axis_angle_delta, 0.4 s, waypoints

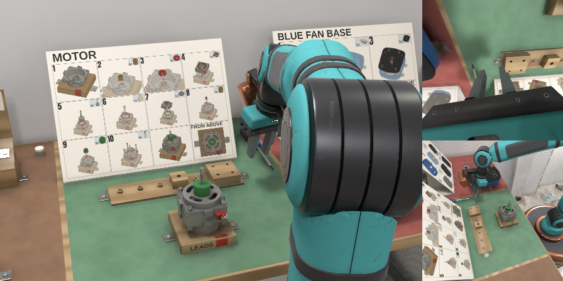R 618 -294 88, 26 0 -97, 2 100 1, 28. Camera -180 280 655, 76 -43 -49, -48 -88 2

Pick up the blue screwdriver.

position: 9.8 -7.9 -3.6; rotation: -0.08 -0.45 -0.89 11.2
